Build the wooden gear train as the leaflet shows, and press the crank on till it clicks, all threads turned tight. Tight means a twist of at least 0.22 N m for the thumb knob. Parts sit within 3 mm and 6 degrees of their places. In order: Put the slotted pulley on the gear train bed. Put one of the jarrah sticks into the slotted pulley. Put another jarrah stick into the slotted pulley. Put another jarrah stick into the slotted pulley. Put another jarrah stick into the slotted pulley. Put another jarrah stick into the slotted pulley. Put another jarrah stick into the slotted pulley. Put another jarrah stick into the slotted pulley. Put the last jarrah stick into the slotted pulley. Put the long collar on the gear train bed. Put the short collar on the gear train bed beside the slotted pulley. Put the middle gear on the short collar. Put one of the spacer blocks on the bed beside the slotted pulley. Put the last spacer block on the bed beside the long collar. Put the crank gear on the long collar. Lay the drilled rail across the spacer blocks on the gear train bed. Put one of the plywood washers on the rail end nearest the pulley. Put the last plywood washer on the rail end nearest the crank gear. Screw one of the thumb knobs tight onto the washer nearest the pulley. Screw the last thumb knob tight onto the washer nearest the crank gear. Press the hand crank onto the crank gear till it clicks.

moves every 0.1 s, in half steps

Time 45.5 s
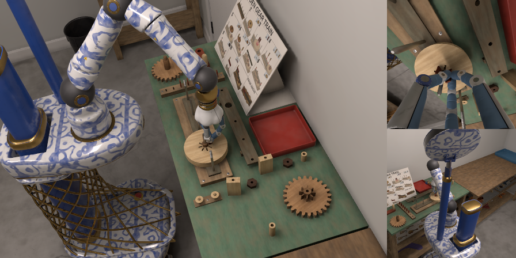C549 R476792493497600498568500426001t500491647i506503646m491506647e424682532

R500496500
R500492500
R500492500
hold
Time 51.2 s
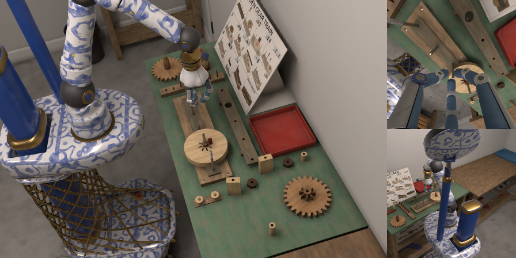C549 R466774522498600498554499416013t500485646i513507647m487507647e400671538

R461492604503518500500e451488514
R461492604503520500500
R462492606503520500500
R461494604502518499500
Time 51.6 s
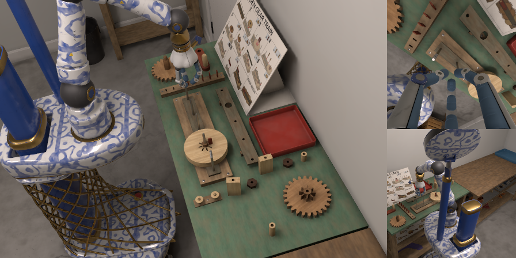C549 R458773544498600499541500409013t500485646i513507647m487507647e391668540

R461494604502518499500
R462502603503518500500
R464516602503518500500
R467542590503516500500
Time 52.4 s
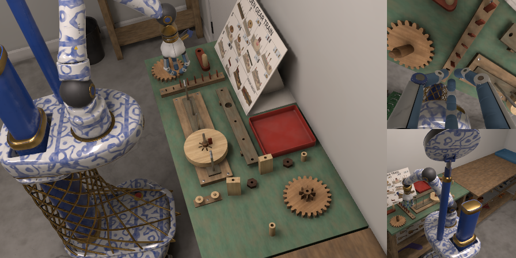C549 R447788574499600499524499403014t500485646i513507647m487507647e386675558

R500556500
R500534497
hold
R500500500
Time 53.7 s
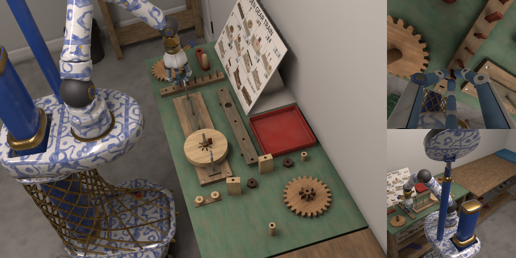C549 R447801575500600500524500403014t500485646i513507647m487507647e392680564

hold
Rt500502501i497499500m503498500
Rt500504501i495497500m505497500
Rt500505500
Rt500506499i495497499m505497499
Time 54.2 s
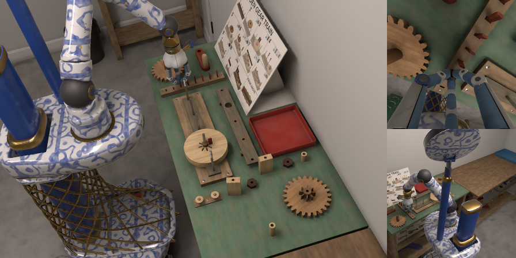C549 R447801575500600500524500403005t500489647i509505647m491505647e392680564

Rt500506499
Rt500505500i499500499m501500499
Rt500501499i496498498m504498498
hold
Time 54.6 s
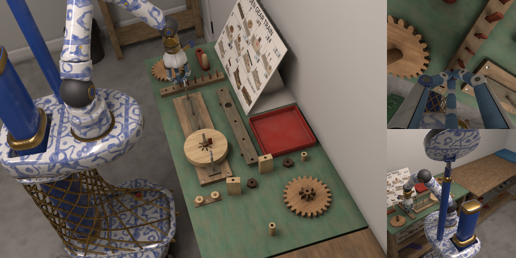C549 R447801575500600500524500403002t500492647i509505647m491505647e392680564

Ri496498498m504498498
hold
hold
R500470497
R501438494500498500500
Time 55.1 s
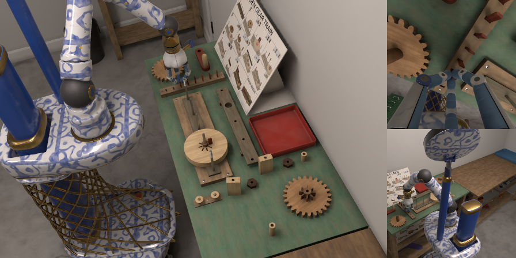C549 R447799575499600500524500403002t500492646i509504647m492504647e391679563

R499416478500490500500
R497414460500480500500
R496430438500470500500
R495452424498464501500
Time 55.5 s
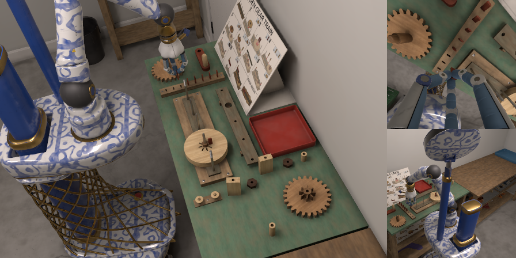C549 R447782567500600501536501407002t500491646i509504647m492504647e385670548

R494474409498456501500
R493488398498450501500
R497494390498446501500
R502496389497444500500
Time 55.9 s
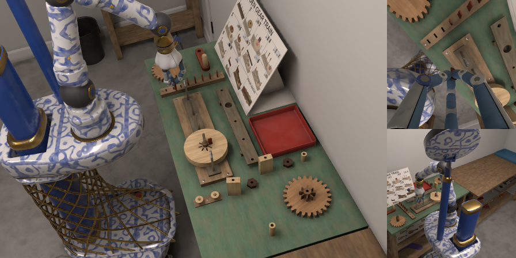C549 R445778547499600501566501425002t500491646i509504647m492504647e384665530

R510496390497444500500
R516496391497444500500
R526496391497444500500
R532498393497442500500
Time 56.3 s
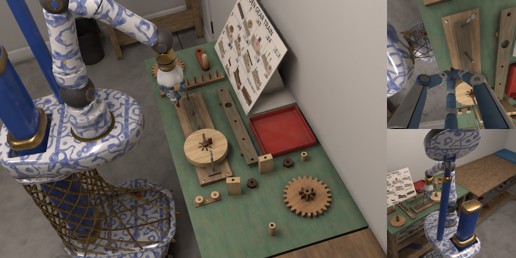C549 R448778524500600502590501457002t500491646i509504647m492504647e385664523

R540498397497442500500e546512535
R546498398497444500500e561518534
R550498400497446500500
R551504402497446500500
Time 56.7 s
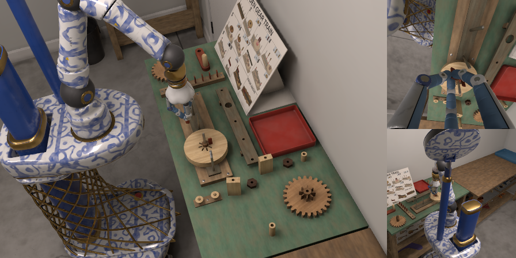C549 R457777503500600501600501496002t500491646i509504647m492504647e396667528

R543524418499454498500
R533544438499464498500
R520552463499480498500
R508548484499492498500
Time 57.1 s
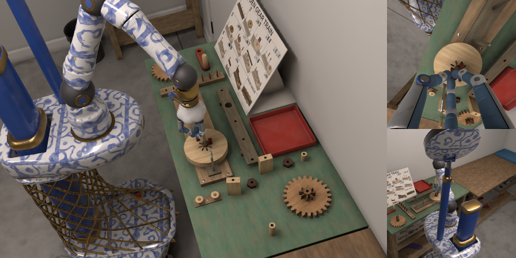C549 R465784490499600501598500522002t500491646i509504647m492504647e412673527

R500530497
hold
hold
hold
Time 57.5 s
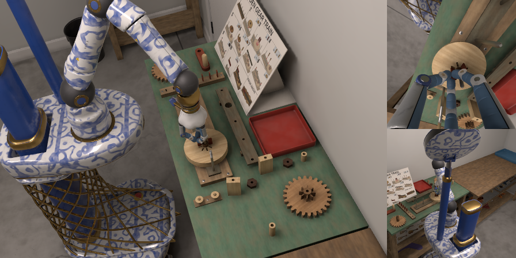C549 R465788489500600501597500523002t500491646i509504647m492504647e414674526

R503502500
R503502500500502497500
R500506500
R498508501
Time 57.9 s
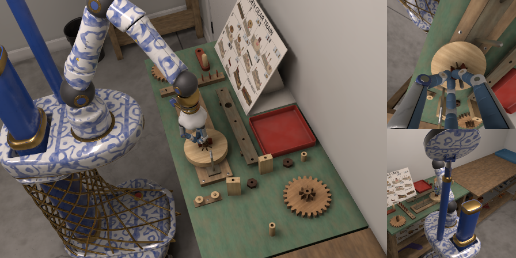C549 R465789489501600501598499522002t500491646i509504647m492504647e414674526

R500510500
R500508500
R500504500
R500502500
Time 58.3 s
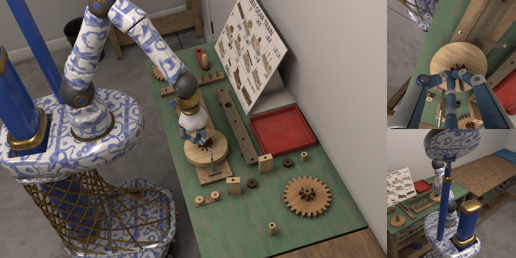C549 R465791490501600501598499522002t500491646i509504647m492504647e415675526

hold
hold
R500508500
R500514500
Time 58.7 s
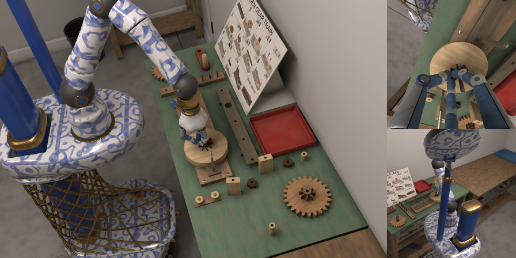C549 R465792489501600501598499522002t500491646i509504647m492504647e416675526

R500512500t500499500i499500499m501500499
Rt500496500i502502499m498502499
Rt500494500i504503500m496503500
Ri504504500m496504500
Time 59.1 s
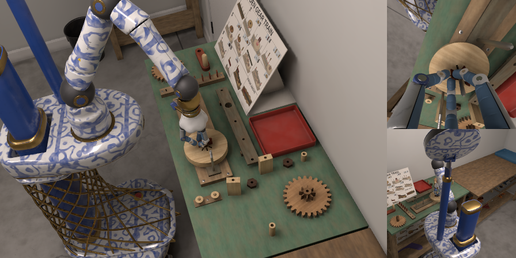C549 R465793489501600501598499522009t500487646i511506646m489506646e417676526

hold
Ri501501500m499501500
hold
hold
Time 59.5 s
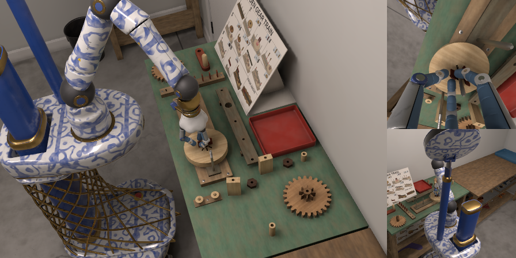C549 R465793489501600501598499522013t500485646i513508646m487508646e416676526

R488464501500498500500
R474430505500494500500
R448424517500484500500
R434440535498474501500
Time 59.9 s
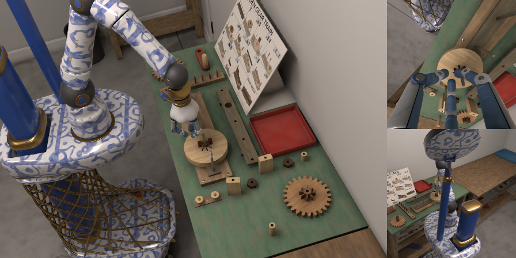C549 R458781492502600501596498530013t500485646i513508646m487508646e404669524

R449462566498460501500
R478478594500448503500
R498488611500442503500
R504490615500440503500
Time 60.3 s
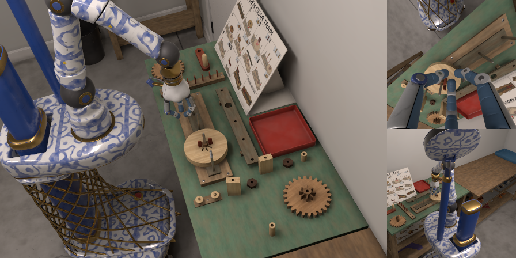C549 R453776511501600500578499562013t500485646i513508646m487508646e389665521

R501488614501440502500
R502488613501440502500
R504490615500442500500
R502490613500442500500
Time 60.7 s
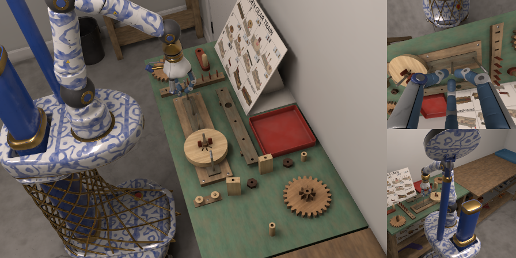C549 R454774535501600499545500589013t500485646i513508646m487508646e388665524

R502490613501442502500e507506540
R504492612501442502500
R504500612501442502500
R503512610503444500500
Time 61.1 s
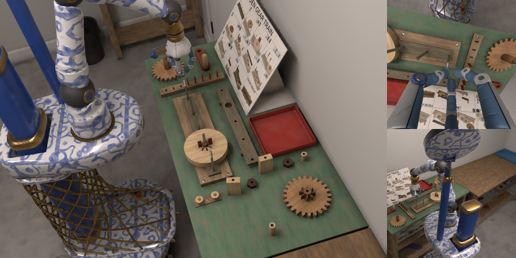C549 R455773555500600499510501599013t500485646i513508646m487508646e390666533

R502538599503450500500
R501562582503458500500
R502574553503472500500
R503574528502484499500
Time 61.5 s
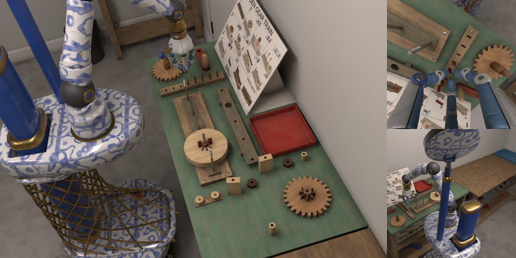C549 R455784572499600499480500598013t500485646i513508646m487508646e397672545

R503570510
R501560502502498499500
R499536498e512512519
hold
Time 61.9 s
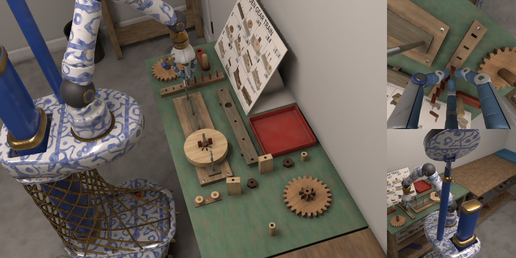C549 R455796574499600500476500597013t500485646i513508646m487508646e403676551

hold
hold
R502508499
R500518500
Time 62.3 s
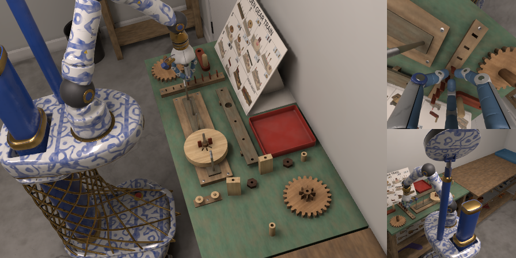C549 R455797574499600500476500597013t500485646i513508646m487508646e403676551

R500524500
R500522500
hold
hold
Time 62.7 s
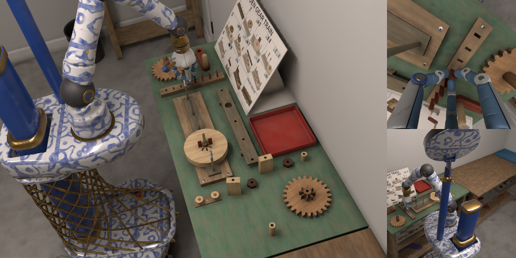C549 R455801574499600500476500597013t500485646i513508646m487508646e405678553

hold
R500500500t500504500i496498500m504498500
hold
Rt500504500i496498500m504497500
Rt500504500i496497500m504497500
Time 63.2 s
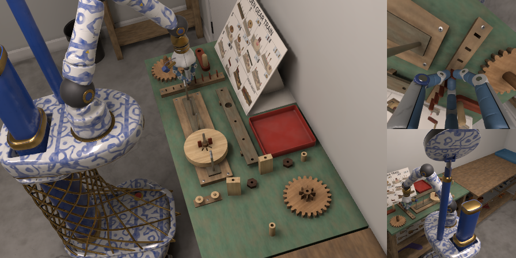C549 R455801574499600500476500597006t500489646i510506647m490506647e405678553

Rt500504500i496497500m504497500
Rt500504500i500500499m500501500
Rt500501499i497499498m503499498
Ri496499498m504498498
